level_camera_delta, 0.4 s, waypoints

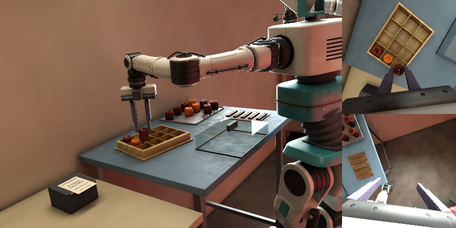R 589 251 1707, 0 100 0, 89 0 45, 128. L -148 395 1207, 0 100 0, 100 0 -7, 36. Base. Camera 508, -3 28 96, 99 10 0

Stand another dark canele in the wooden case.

R500500500 L498501496500499500499 B500500500
